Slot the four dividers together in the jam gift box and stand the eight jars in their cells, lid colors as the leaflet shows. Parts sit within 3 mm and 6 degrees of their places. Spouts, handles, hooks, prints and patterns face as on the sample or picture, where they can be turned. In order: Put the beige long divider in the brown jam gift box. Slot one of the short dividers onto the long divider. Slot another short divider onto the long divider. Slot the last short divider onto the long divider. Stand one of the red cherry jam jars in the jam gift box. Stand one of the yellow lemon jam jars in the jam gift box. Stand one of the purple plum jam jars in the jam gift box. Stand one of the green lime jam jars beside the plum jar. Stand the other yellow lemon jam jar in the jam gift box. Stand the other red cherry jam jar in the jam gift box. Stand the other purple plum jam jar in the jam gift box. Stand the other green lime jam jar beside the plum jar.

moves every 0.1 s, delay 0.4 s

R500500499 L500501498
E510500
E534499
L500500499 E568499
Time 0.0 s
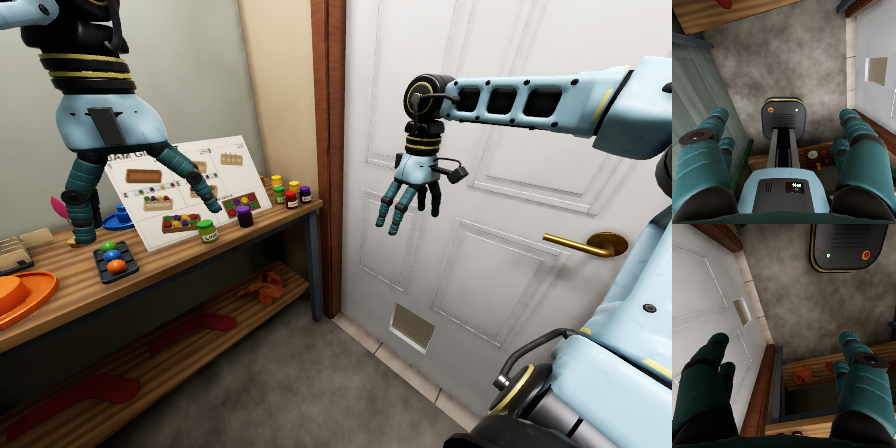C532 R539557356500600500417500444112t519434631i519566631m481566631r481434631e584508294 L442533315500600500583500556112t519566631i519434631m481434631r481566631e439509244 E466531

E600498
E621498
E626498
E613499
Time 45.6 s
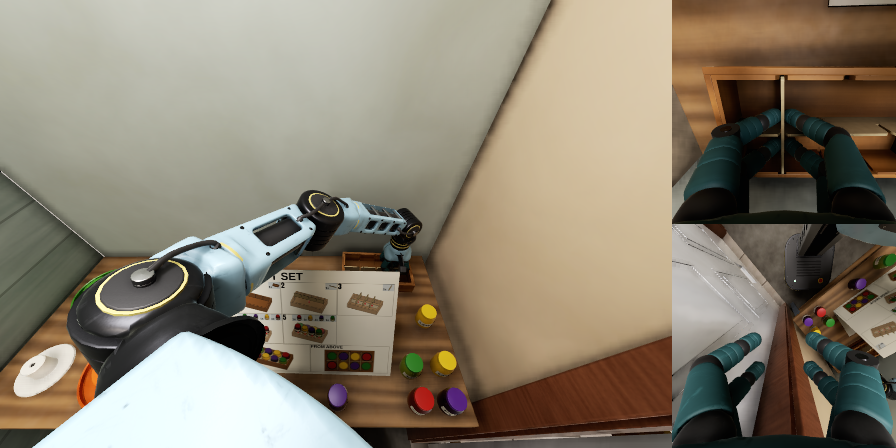C546 R579552234500600500423500564045t519469631i519530631m481530631r481470631e581505158 L549665361500600500400500505002t519507630i519490630m481490630r481508630e490576328 E540545

L466451495499507500500
L449455493499510500500
L435462491500513501500r500501500
L428467490500514501500e425472508
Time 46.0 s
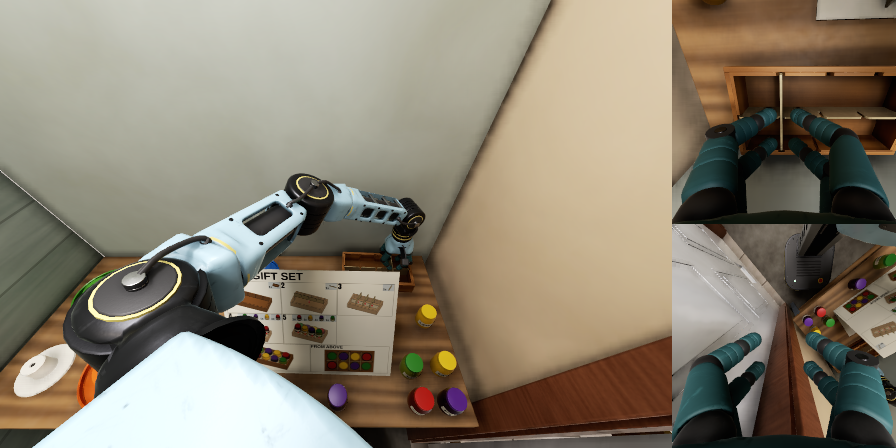C546 R579552234500600500423500564045t519469631i519530631m481530631r481470631e581505158 L548652361500600500400500506014t519514631i519484631m481485631r481514631e482566334 E540545

L425471489499515501500
L425472489499515501500
L424473489499515501500
L424473489499515501500
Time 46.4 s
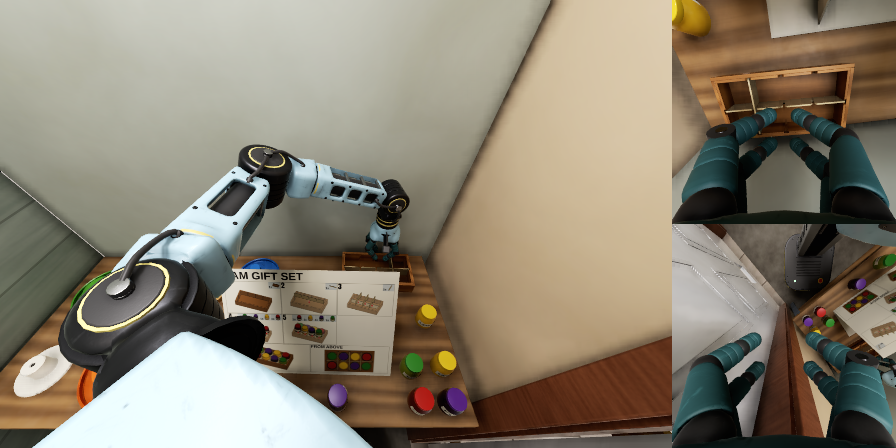C546 R579552234500600500423500564045t519469631i519530631m481530631r481470631e581506158 L530638359500600501402500519014t519515631i519485631m481485631r481515631e460556340 E540545

L424473489499516501500
L424473489499516501500
L424473490499516501500
L425474490499515501500
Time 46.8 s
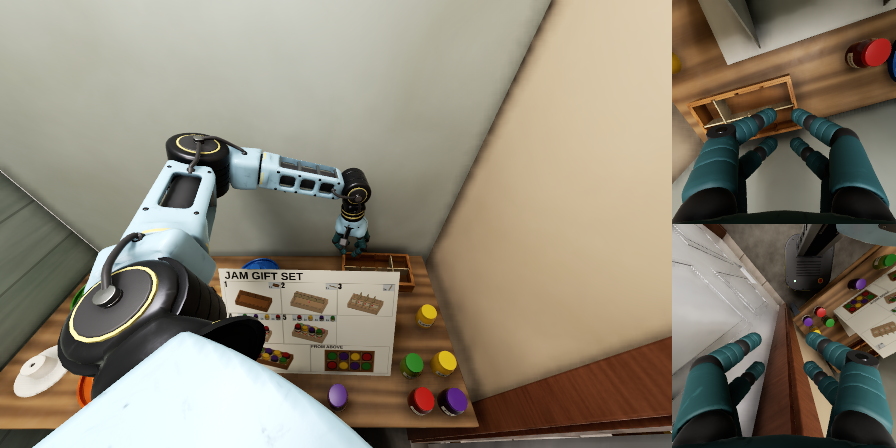C546 R579552234500600500423500564045t519469631i519530631m481530631r481470631e581505158 L505628356501600501406500535014t519515631i519485631m481485631r481515631e435552335 E540545

L424474490499515501500
L424475489500515502500
L422478490500515502500e460520437
L422482490500516502500e468521437
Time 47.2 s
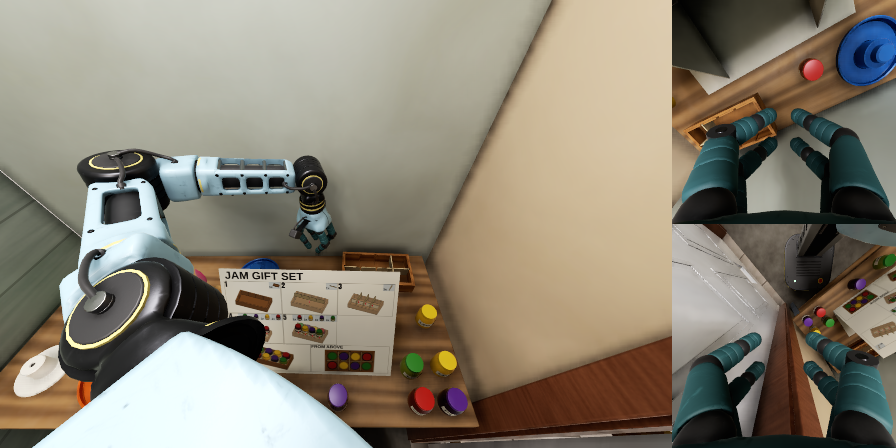C546 R579552234500600500423500564045t519469631i519530631m481530631r481470631e581505158 L481619353501600500414501551014t519515631i519485631m481485631r481515631e412554321 E540545

L420487490499516501500e476520438
L420492490499516501500e482516440
L419497490499516501500
L419502490499515502500e489496447
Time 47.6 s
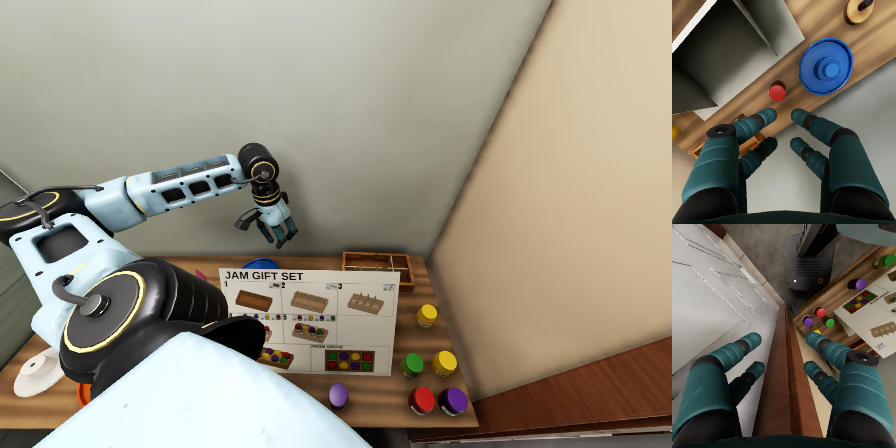C546 R579552234500600500423500564045t519469631i519530631m481530631r481470631e581505158 L456611350501600501424500565014t519515631i519485631m481485631r481515631e397560300 E540545

L419507491500515502500
L419511492500515502500
L420516492500516501500
L420520491500516501500e500498472
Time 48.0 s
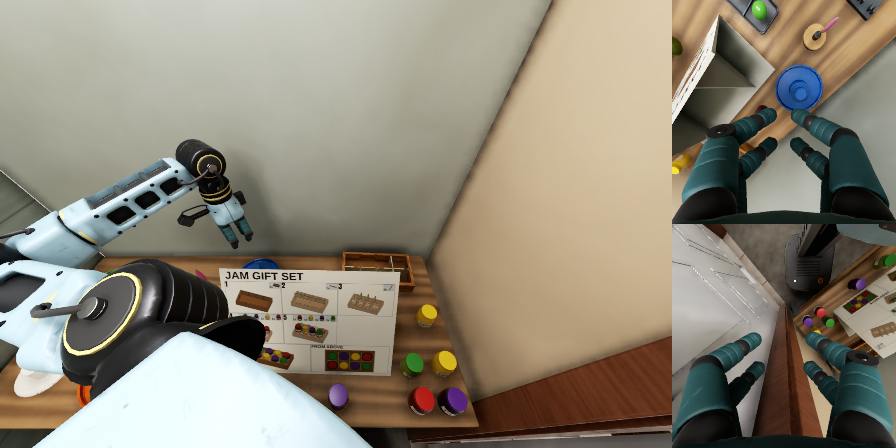C546 R579552234500600500423500564045t519469631i519530631m481530631r481470631e582506158 L431609346501600500437501577014t519515631i519485631m481485631r481515631e392565281 E540545

L422526490500516501500e501502479
L424531490500516502500e501503486
L428538490500516502500e502507491
L432544489501516502500
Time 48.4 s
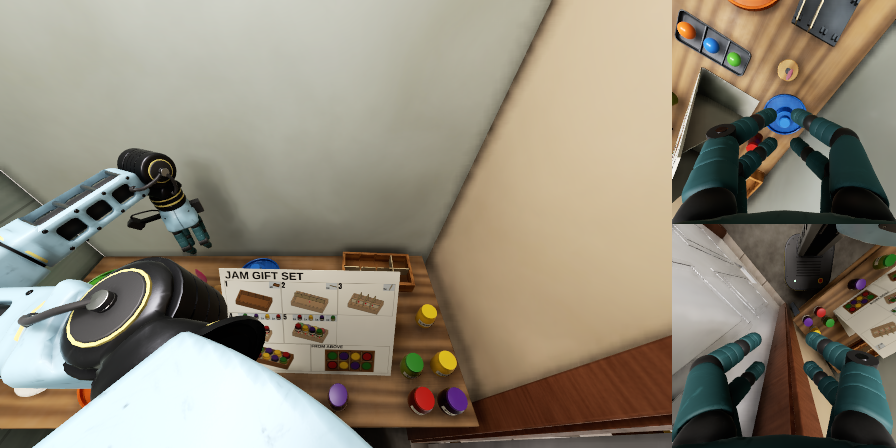C546 R579552234500600500423500564045t519469631i519530631m481530631r481470631e581505158 L405613344501600500451501587014t519515631i519485631m481485631r481515631e391562269 E540545

L437551488501516501500
L442555488500515501500
L451554489500513502500e502515511
L461551491500510502500e503517513
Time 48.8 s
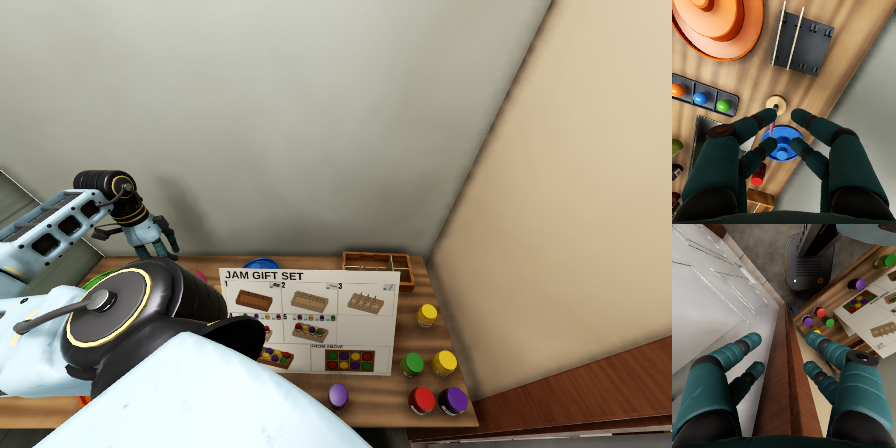C546 R579552234500600500423500564045t519469631i519530631m481530631r481470631e582506158 L382625341501600500467501594014t519515631i519485631m481485631r481515631e392565266 E540545

L472546494501507502500e504518512
L481541496501505502500
L488534497
L493526498500502501500
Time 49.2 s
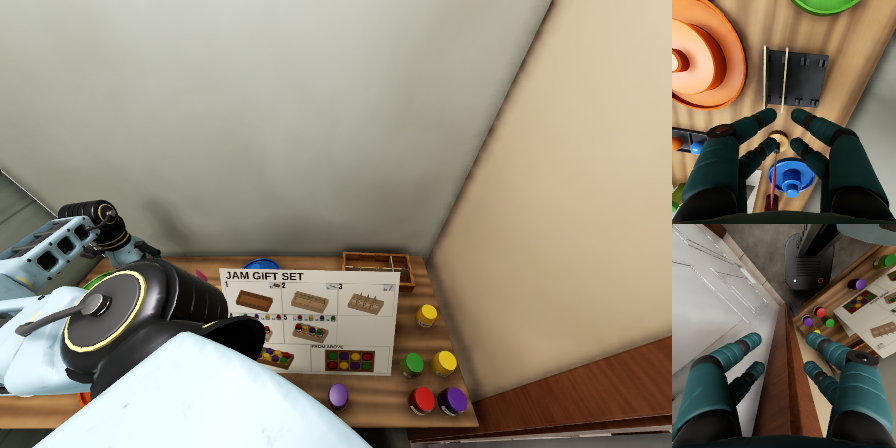C546 R579552234500600500423500564045t519469631i519530631m481530631r481470631e582506158 L365642337501600499482501598014t519515631i519485631m481485631r481515631e393569269 E540545

L497517499
L499510500
hold
hold
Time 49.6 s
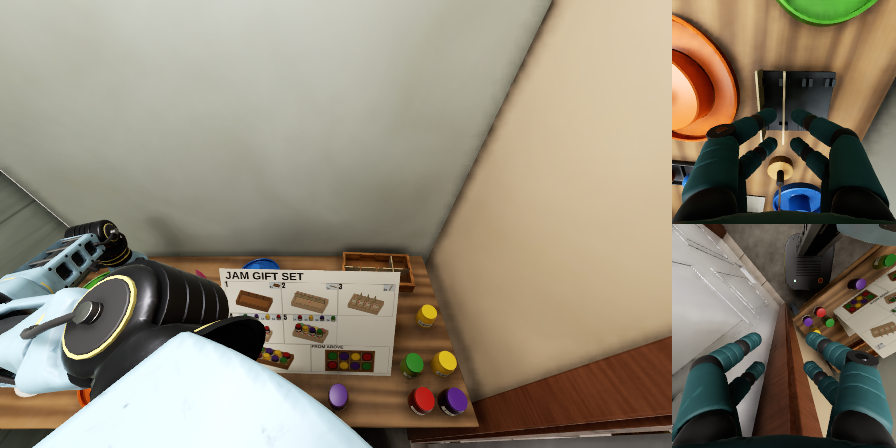C546 R579552234500600500423500564045t519469631i519530631m481530631r481470631e582506158 L360654336500600500486500599014t519515631i519485631m481485631r481515631e394574273 E540545

hold
hold
hold
hold
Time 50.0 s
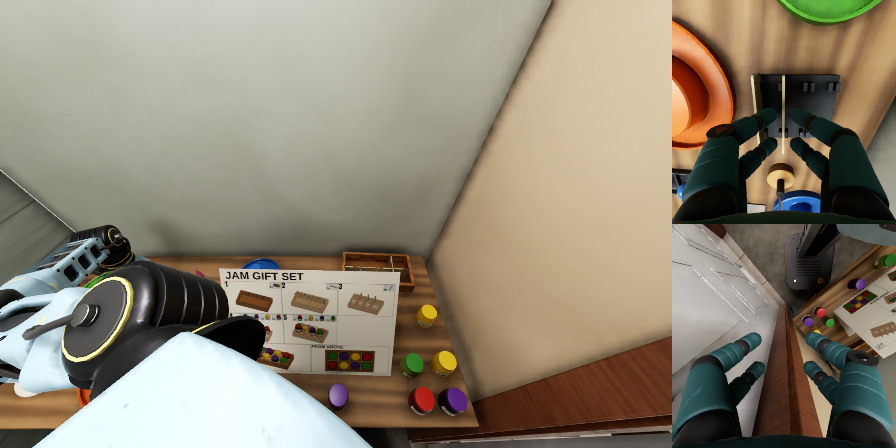C546 R579552234500600500423500564045t519469631i519530631m481530631r481470631e582506158 L360656336500600500487500599014t519515631i519485631m481485631r481515631e394575274 E540545

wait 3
L501501500
hold
hold
L502507500
L503513499
L502517499
L501517499t500495500i500505500m500505500r500495500
L501516500
L501515500t500495500i500505500m500505500r500495500
L500511500t500495500i500505500m500505500r500495500
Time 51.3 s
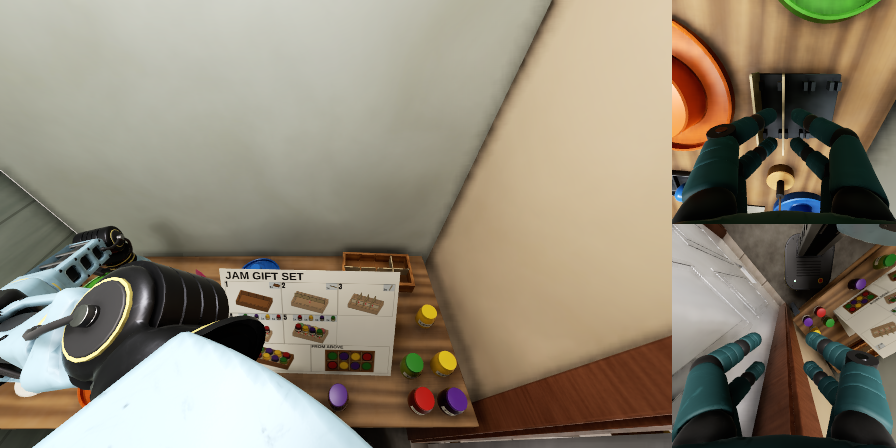C546 R579552234500600500423500564045t519469631i519530631m481530631r481470631e582506158 L360659336500600500487500599014t519515631i519485631m481485631r481515631e394576274 E540545

Lt500495500i500505500m500505500r500495500
Lt500495500i500505500m500505500r500495500
Lt500498499i500504499m500504499r500497499
Lt500493496i500511494m500511494r500490495
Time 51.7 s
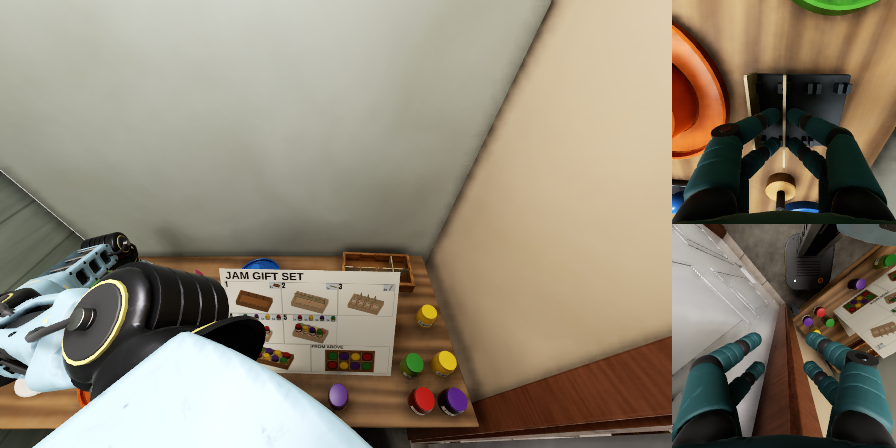C546 R579552234500600500423500564045t519469631i519530631m481530631r481470631e582506158 L361664336500600500487500599004t519510631i519489631m481490631r481510631e395578276 E540545

Lt500489494i500518490m500517490r500483491
Lt500488493i500519489m500519489r500482489
L501501500m500518490r500482490
L501494500t500489494i500518490
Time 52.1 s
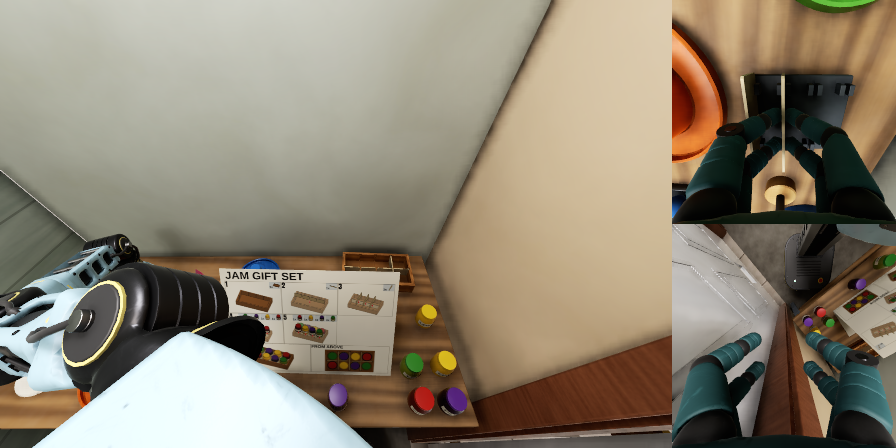C546 R579552234500600500423500564045t519469631i519530631m481530631r481470631e581506158 L360664337500600500487500599000t518507632i519491632m481492632r481508632e395578277 E540545

L501482500m500517491r500483491e497493491
L501466500e494486487
L501452500e493480483
L505443501500499500500e493476482
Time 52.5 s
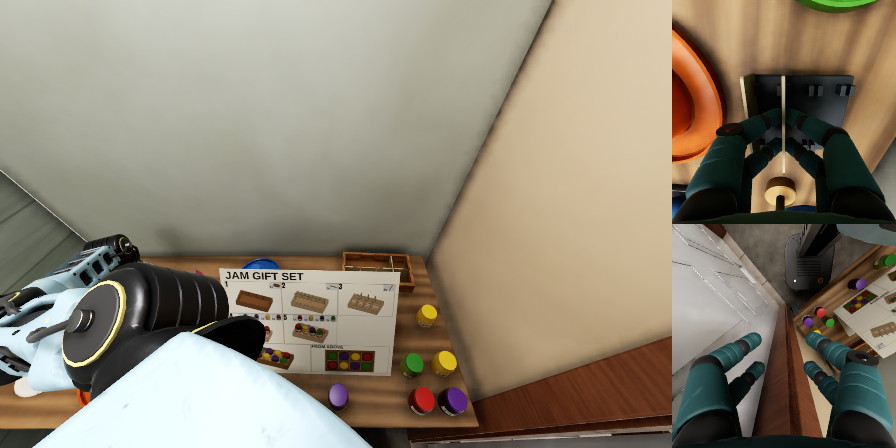C546 R579552234500600500423500564045t519469631i519530631m481530631r481470631e582506158 L360664336500600500487500599000t519506630i519493631m481493631r481507630e395578276 E540545

L512439504500497500500e493475485
L524439509500493500500e495477486
L537441514500490500500e496480491
L548444518500487500500e497483497
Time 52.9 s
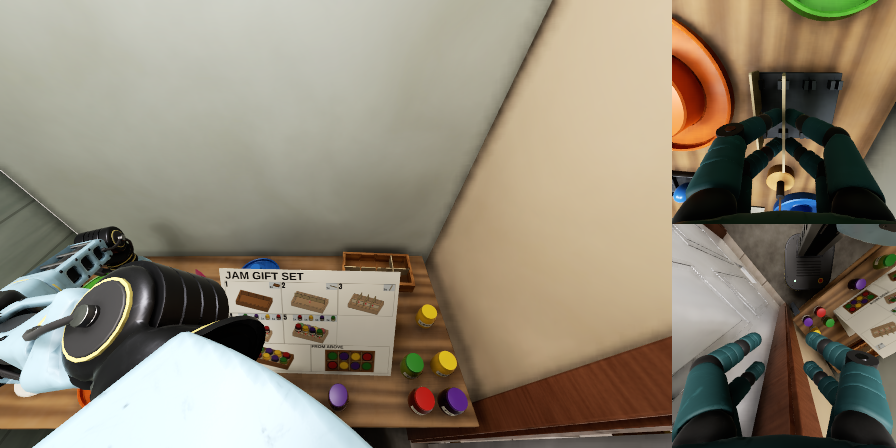C546 R579552234500600500423500564045t519469631i519530631m481530631r481470631e582505158 L361653336500600500486500599000t519506630i519493631m481493631r481507630e393572271 E540545

L556448520500485500500e498487502
L561454521500483499500
L567461520500482499500
L572470518500481499500
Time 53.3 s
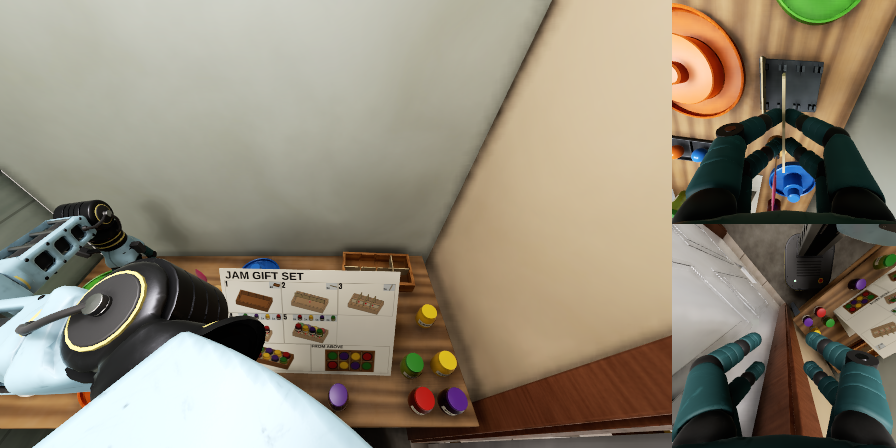C546 R579552234500600500423500564045t519469631i519530631m481530631r481470631e582505158 L369633340499600501479499598000t519506630i519493631m481493631r481507630e392565268 E540545

L576479516500481499500e500499522
L579489514499481499500e501502527
L580499511500482499500e503504531
L581507509500482499500
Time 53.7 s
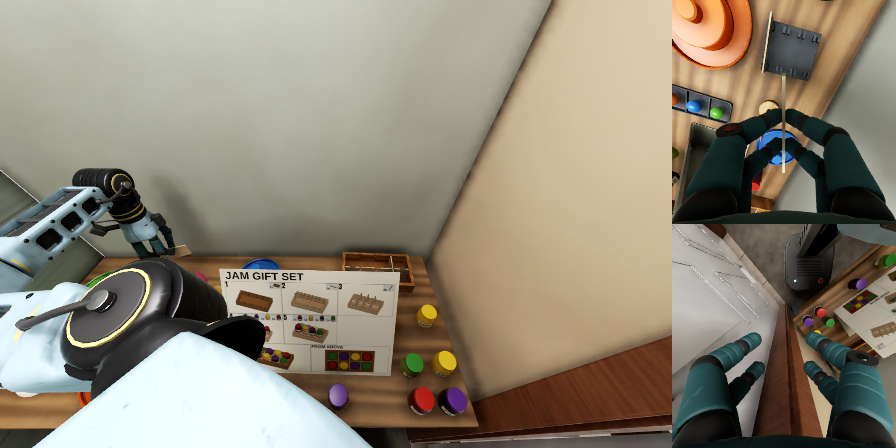C546 R579552234500600500423500564045t519469631i519530631m481530631r481470631e582506158 L386620346499600501463499593000t519506630i519493631m481493631r481507630e391563269 E540545

L581512507500483499500
L581516506500483498500
L581517506500483498500e513498548
L581518506500483498500
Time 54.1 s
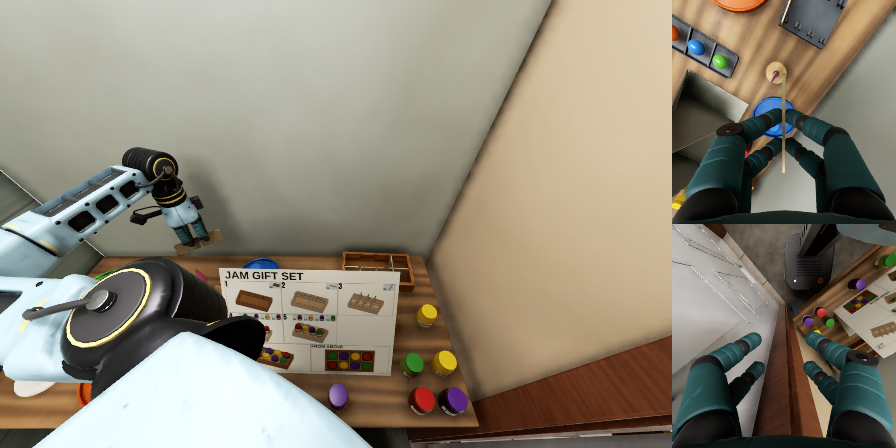C546 R579552234500600500423500564045t519469631i519530631m481530631r481470631e581505158 L414614351498600500443499582000t519506630i519493631m481493631r481507630e392562280 E540545

L581518506500483499500
L580518505500483499500
L580518505500483499500
L580518505501483499500
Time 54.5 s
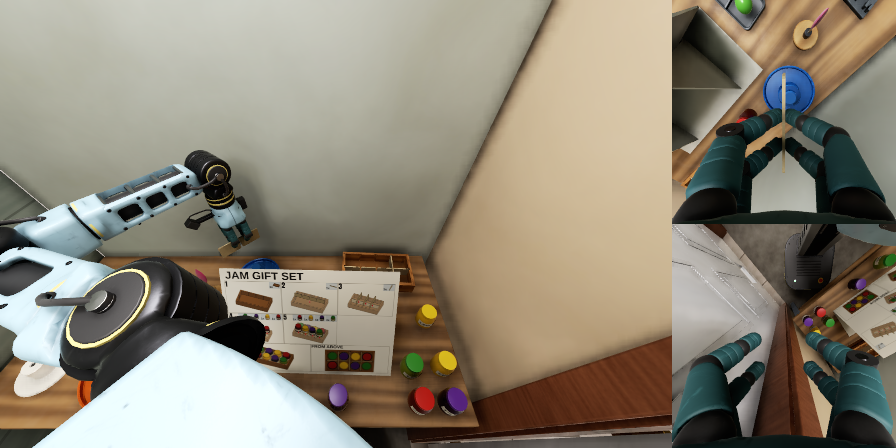C546 R579552234500600500423500564045t519469631i519530631m481530631r481470631e581505158 L440619354499600500428499569000t519506630i519493631m481493631r481507630e395561295 E540545

L581518505501483499500
L581518505501483499500
L581518505500483498500
L580518505500483498500e572492540
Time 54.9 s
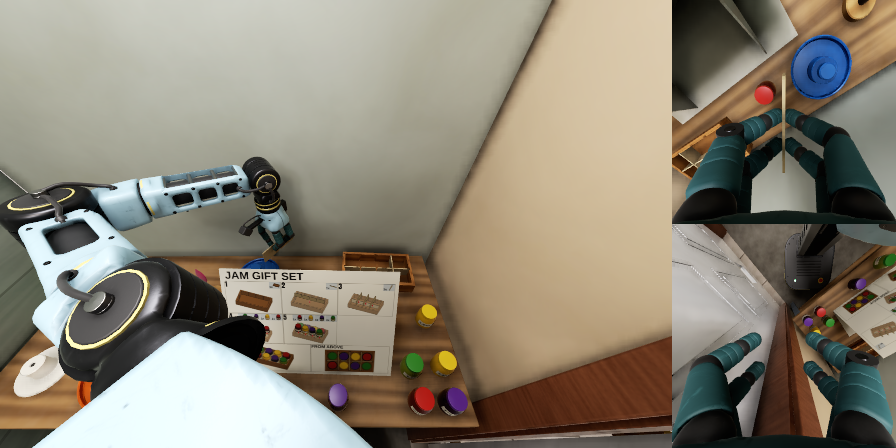C546 R579552234500600500423500564045t519469631i519530631m481530631r481470631e581505158 L465625356498600500416499554000t519506630i519493631m481493631r481507630e407556315 E540545

L580517505500482498500
L580517505501482499500
L580517505501483499500
L576520504501484499500
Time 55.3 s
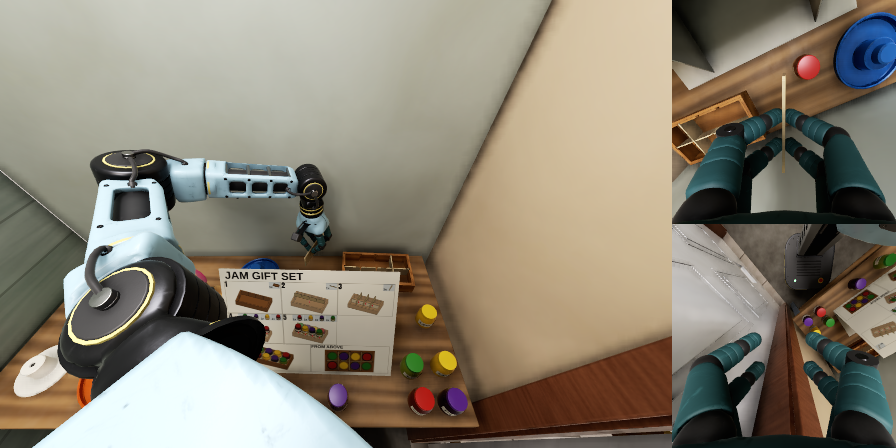C546 R579552234500600500423500564045t519469631i519530631m481530631r481470631e581505158 L491630358499600500407499537000t519506630i519493631m481493631r481507630e427553332 E540545

L568522503501486499500
L555527502501489499500
L539531502501492498500
L524531501501495498500
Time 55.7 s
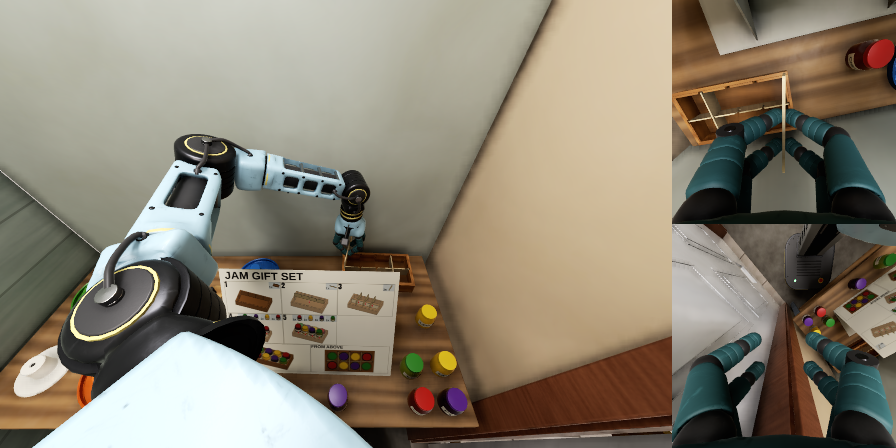C546 R579552234500600500423500564045t519469631i519530631m481530631r481470631e581505158 L514635360498600499402499521000t519506630i519493631m481493631r481507630e446553339 E540545

L512528501
L505521500501498499500
L502513500
hold
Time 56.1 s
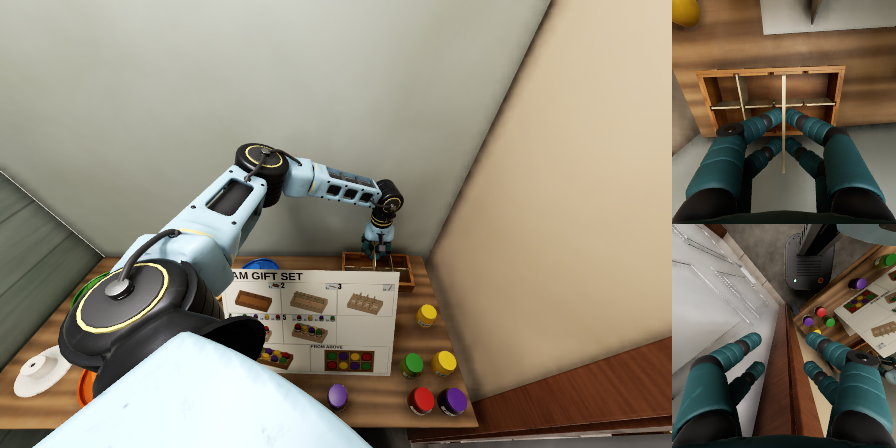C546 R579552234500600500423500564045t519469631i519530631m481530631r481470631e581505158 L534645361499600499400499507000t519506630i519493631m481493631r481507630e469560339 E540545

L500503500
hold
hold
hold
